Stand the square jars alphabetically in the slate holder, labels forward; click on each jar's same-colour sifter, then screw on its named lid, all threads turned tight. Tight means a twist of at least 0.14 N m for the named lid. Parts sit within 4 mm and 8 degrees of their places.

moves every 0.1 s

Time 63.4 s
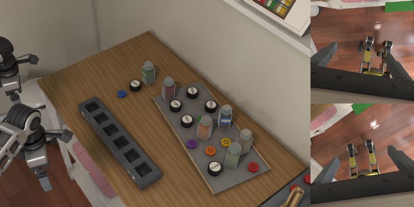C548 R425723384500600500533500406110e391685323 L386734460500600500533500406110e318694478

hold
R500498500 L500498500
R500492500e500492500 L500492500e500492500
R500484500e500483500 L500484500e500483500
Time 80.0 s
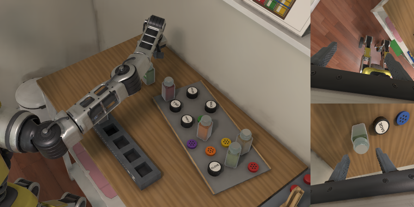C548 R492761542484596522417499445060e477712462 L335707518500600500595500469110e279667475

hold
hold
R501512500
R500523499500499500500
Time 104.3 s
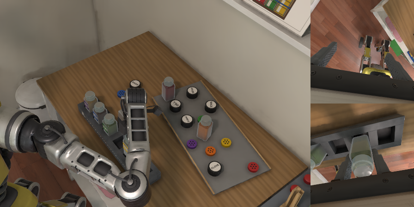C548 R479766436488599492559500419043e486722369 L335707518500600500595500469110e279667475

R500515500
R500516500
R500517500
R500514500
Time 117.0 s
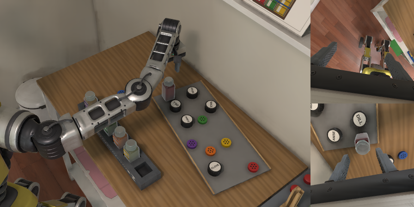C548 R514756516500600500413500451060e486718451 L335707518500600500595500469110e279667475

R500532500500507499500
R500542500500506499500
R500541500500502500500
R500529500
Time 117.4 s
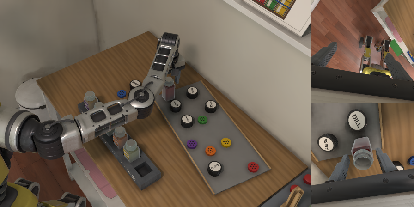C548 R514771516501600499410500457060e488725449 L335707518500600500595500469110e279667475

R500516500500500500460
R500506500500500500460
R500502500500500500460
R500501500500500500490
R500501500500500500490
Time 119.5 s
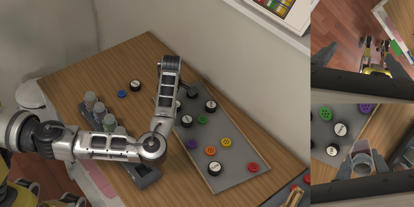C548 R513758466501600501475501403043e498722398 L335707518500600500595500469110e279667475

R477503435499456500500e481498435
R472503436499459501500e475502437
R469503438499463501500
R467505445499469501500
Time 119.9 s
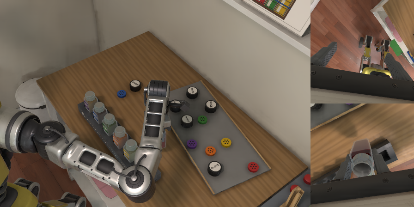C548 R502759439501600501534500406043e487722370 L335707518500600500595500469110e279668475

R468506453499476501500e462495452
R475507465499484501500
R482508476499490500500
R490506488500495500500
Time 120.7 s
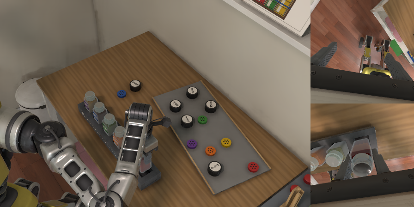C548 R490763422501600500559500419043e472721354 L335707518500600500595500469110e279668475

R500510500500500501500
R500514500
R500515500
R500517500
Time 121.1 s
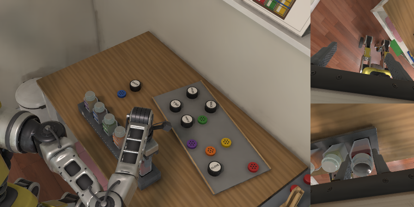C548 R490768422500600500559500419043e471721353 L335707518500600500595500469110e279668475

R500517500
R500513500
R500508500
hold
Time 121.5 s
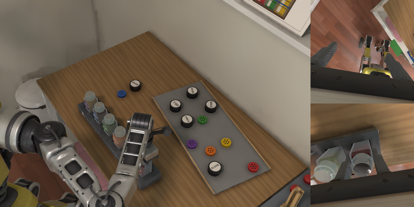C548 R490774422500600500559500419043e471720353 L335707518500600500595500469110e279668475

R500501500
hold
hold
R500500500500500500511
hold
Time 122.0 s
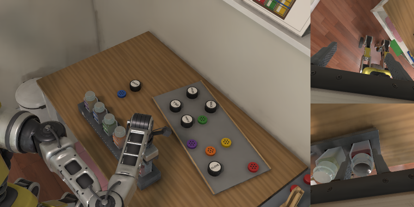C548 R490774422500600500559500419049e471720353 L335707518500600500595500469110e279668475

hold
hold
R500494500
R500483500
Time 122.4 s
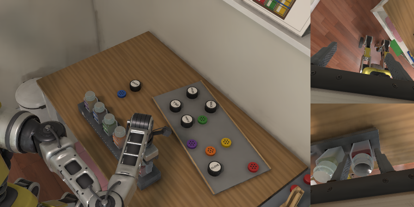C548 R490774422500600500559500419054e471720353 L335707518500600500595500469110e279668475

R503471503e506503505
R509461507e512498510
R522469515e520490519
R536490525499499500500
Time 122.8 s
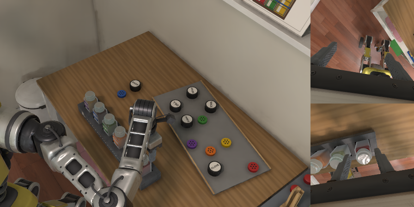C548 R494760425500600500559500419054e476719357 L335707518500600500595500469110e279668475

R546509532500498500500
R548519534500497500500
R548523534500497499500
R548524534500498499500
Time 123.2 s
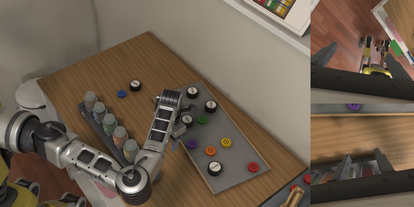C548 R514766439499600500561500421054e488719373 L335707518500600500595500469110e279668475

R546523531500498499500
R542523528500498499500
R534521523
R523520516500499499500
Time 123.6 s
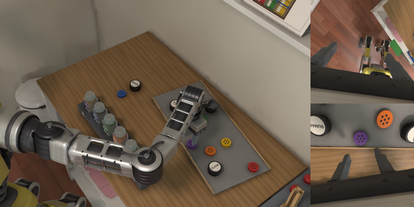C548 R531775451499600500563500422054e496722389 L335707518500600500595500469110e279668475

R514515509
hold
hold
hold
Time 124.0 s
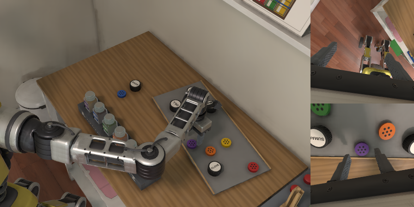C548 R535779454500600500564500423054e497723393 L335707518500600500595500469110e279668475

R500509500
R499519500
R499522500
R500520500
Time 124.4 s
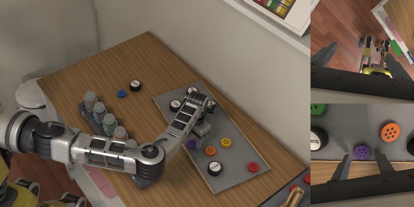C548 R534785454500600500564500423054e497724393 L335707518500600500595500469110e279668475

R500514500
R500507500500500500460
R500502501501500500460
R500500500500500500460
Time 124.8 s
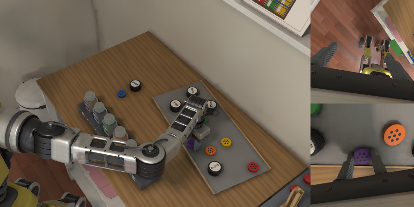C548 R534789454500600500564500423037e497724393 L335707518500600500595500469110e279668475

hold
hold
hold
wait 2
R494490503
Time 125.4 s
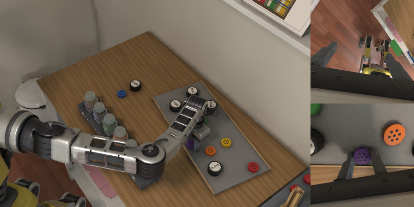C548 R534789454500600500564500423037e497724393 L335707518500600500595500469110e279668475

R487480506
R474475511
R462476516
R453477520500500500500
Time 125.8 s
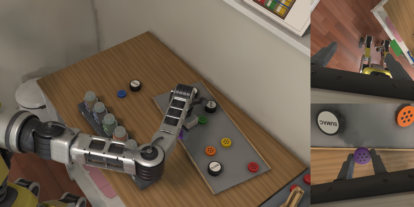C548 R521778459501600500564499423037e496723392 L335707518500600500595500469110e279668475

R447479522
R444481523500501501500
R444482524
R444483525
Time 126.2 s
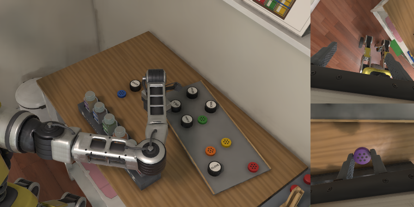C548 R498770469501600500563500422037e497724396 L335707518500600500595500469110e279668475

R444484525500501500500e504502530 Le500500499
R444483524
R444482523
R444483523
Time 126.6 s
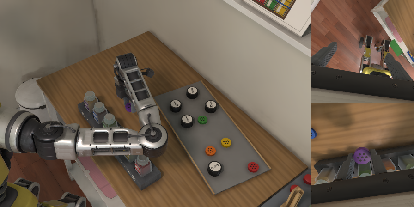C548 R474763479501600500562499422037e499725411 L335707518500600500595500469110e279668475

R444484524500501501500
R444484524e492495553
R444486524e487486551 Le500500500
R448489522e485479545
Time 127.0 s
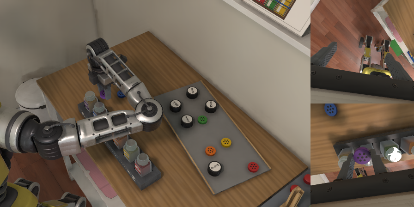C548 R450756489501600500562499421037e495722434 L335707518500600500595500469110e279667475

R454494519e483480539
R466502515
R478508510
R489507505
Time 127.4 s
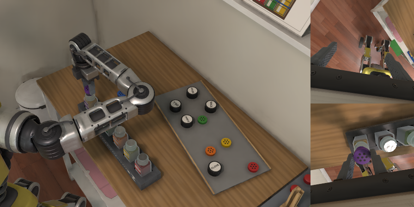C548 R437757495501600500561500421037e489717447 L335707518500600500595500469110e279668475

hold
hold
R501500500500501500500
hold
hold
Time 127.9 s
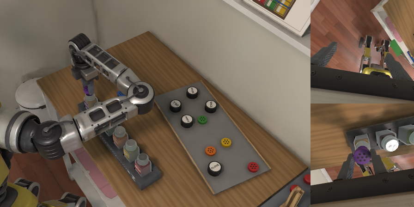C548 R437758495500600500561500421037e489718447 L335707518500600500595500469110e279668475

R500506500
R501511500
R501513499
R500512500
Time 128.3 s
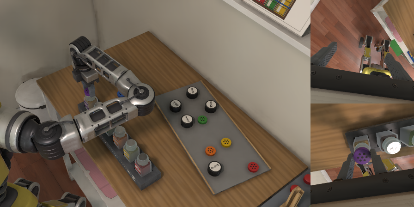C548 R437761495500600500561500421037e489719447 L335707518500600500595500469110e279668475

R500512500
R500512500
R500509500
hold
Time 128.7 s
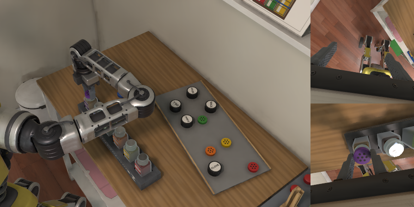C548 R437764495501600500561500421037e489721447 L335707518500600500595500469110e279667475

R500506500
R500503500
hold
hold
hold
R500500500
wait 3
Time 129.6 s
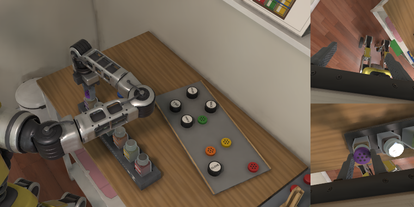C548 R437764495500600500561500421037e489721447 L335707518500600500595500469110e279668475

R500500500500500500511
hold
hold
hold
R501496501
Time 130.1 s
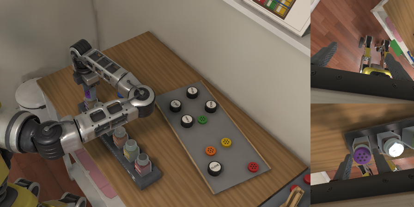C548 R437764495500600500561500421048e489721447 L335707518500600500595500469110e279668475

R503486503
R510483509
R523494521500499500500
R534511532500498500506
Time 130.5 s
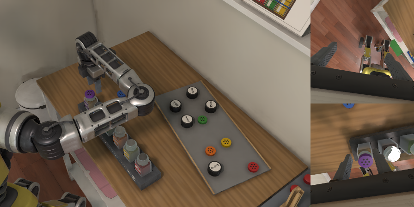C548 R442759499500600500561500421048e489719447 L335707518500600500595500469110e279668475

R538529536500498500500
R538538536
R535540533500499500500
R530535528
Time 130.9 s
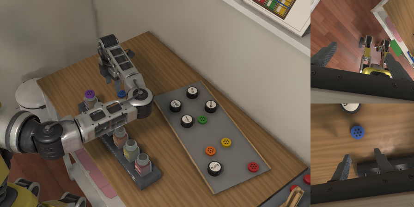C548 R459775516499600499563500422054e488725450 L335707518500600500595500469110e279668475

R523527521501499499500
R515518514501499499500
R507508507
R502502502
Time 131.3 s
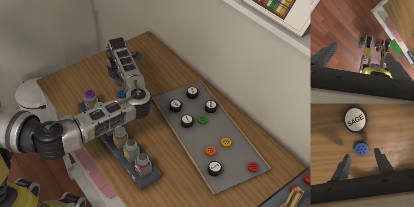C548 R464781521500600499564500423054e486728452 L335707518500600500595500469110e279668475

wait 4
R500500501
hold
hold
hold
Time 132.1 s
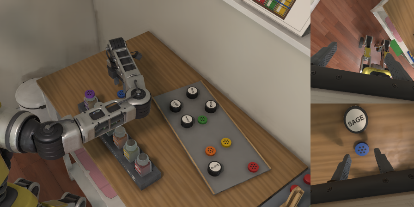C548 R465781521500600500564500423054e486728452 L335707518500600500595500469110e279668475

R499509500
R498518500
R499523500
R500520501
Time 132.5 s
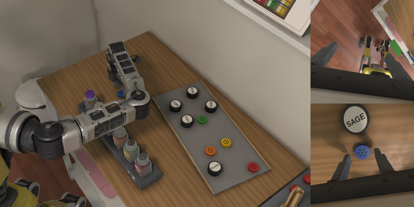C548 R464786521500600500564500423054e486731452 L335707518500600500595500469110e279668475

R500514500
R500507500500500500460
R500502500500500500460
R500500500500500500460
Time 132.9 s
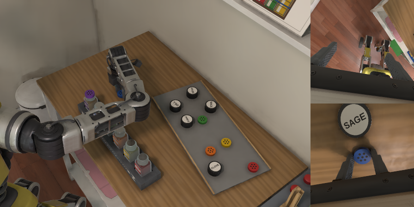C548 R464791521500600500564500423037e485732452 L335707518500600500595500469110e279668475

R500500500500500500490
R500500500500500500490
R500500500500500500490
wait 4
R500488498
R498475495
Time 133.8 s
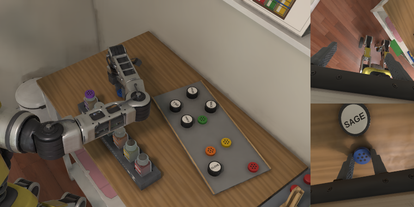C548 R464787521500600500564500423037e485732452 L335707518500600500595500469110e279668475

R495463487
R491458477
R486456466500501500500e513480479 Le500500500
R482459458
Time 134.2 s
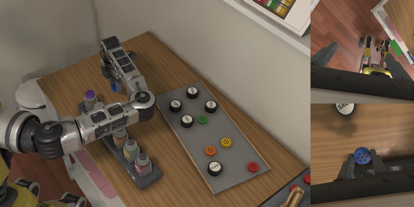C548 R459770509501600501563500422037e490725446 L335707518500600500595500469110e279668475

R480463452499501501500
R479468449499502501500
R480474450
R482481455
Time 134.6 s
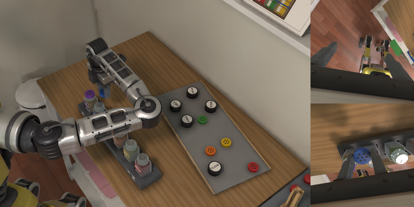C548 R451757489500600501562501421037e494720435 L335707518500600500595500469110e279668475

R486492466499501500500
R490503477
R494505488
R498502496499500501500
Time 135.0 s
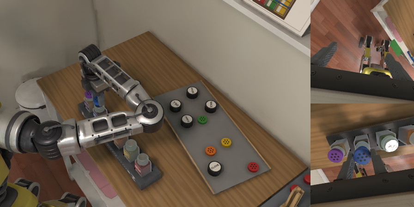C548 R447757480500600500561500421037e496720430 L335707518500600500595500469110e279668475

hold
hold
R500507500
R500513500
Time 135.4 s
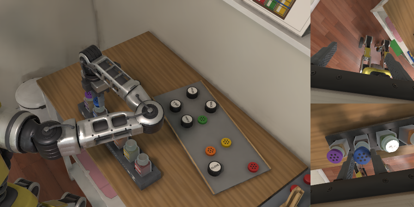C548 R447759480500600500561500421037e496720430 L335707518500600500595500469110e279668475

R500514500
R500512500
R500512500
R500512500
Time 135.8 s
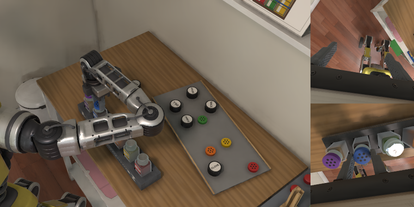C548 R447764480500600500561500421037e496722429 L335707518500600500595500469110e279668475

R500509500
hold
R500506500
R500504500
R500503500
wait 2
R500500500
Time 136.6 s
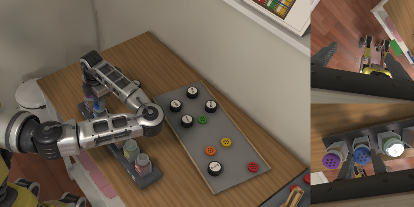C548 R447764480500600500561500421037e496722429 L335707518500600500595500469110e279668475

hold
hold
hold
R500500500500500500511
hold
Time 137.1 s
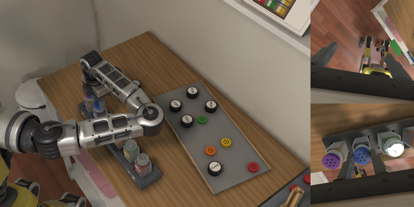C548 R447764480500600500561500421039e496722429 L335707518500600500595500469110e279668475

hold
hold
R501496500
R504487500
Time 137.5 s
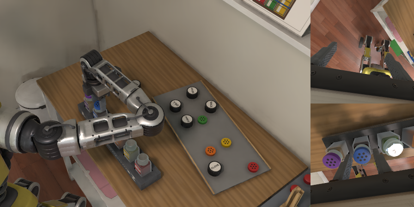C548 R448762480500600500561500421048e496722429 L335707518500600500595500469110e279668475

R514480501
R533483501500501500500
R550492501500502500500
R560504502500502500500
